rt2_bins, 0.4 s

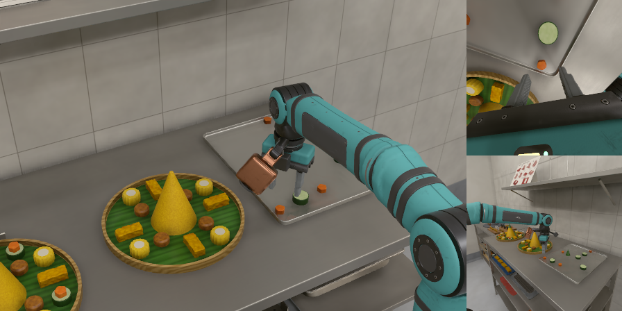R 628 3 81, 0 1 -100, -74 -68 -1, 53. Base. Camera -423 566 1023, 75 -31 -58, -37 -93 2

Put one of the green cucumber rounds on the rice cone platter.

0 139 97 113 128 129 135 133 128 128 128
